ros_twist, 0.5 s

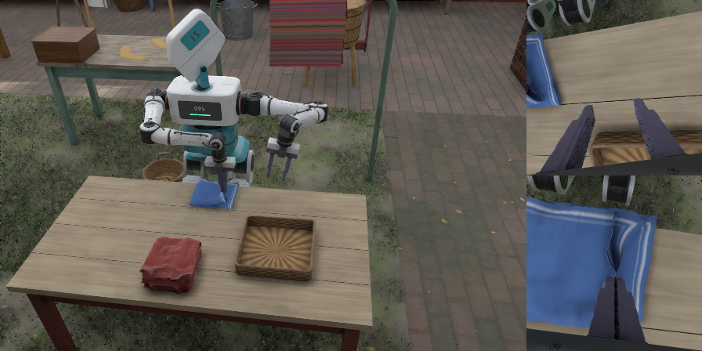R 365 140 828, 0 2 -100, 0 100 2, 2. L 401 389 952, 5 -20 -98, -1 98 -20, 56. Base. Camera 1912 596 2106, -79 -14 -60, -15 99 -3

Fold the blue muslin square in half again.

right_twist: {linear: {x: 0.000, y: 0.041, z: -0.018}, angular: {x: 0.07, y: 0.00, z: 0.00}}
right_gripper: {position: 0.000}
left_twist: {linear: {x: 0.000, y: 0.000, z: 0.000}, angular: {x: 0.00, y: 0.00, z: 0.00}}
left_gripper: {position: 0.056}
cmd_vel: {linear: {x: 0.000, y: 0.000}, angular: {z: 0.000}}
